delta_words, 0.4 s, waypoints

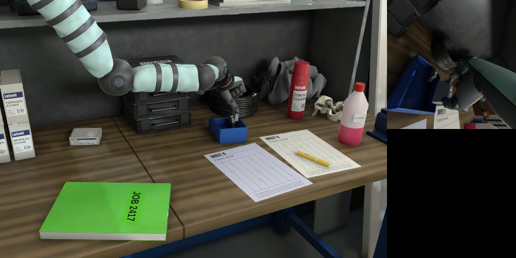R 159 516 1296, 45 89 9, 9 -15 99, 23, tips 14 20 124, 23 72 125, 5 45 63, -12 42 56, -28 39 51. Base. Camera 641, 1 42 91, 100 -1 0

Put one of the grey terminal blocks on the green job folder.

R left 54 up 3 near 91 tipaway 6 cw 24 tipleft 5 close 15t502515497i499486496m500500500r500500500l500500501 B500500500
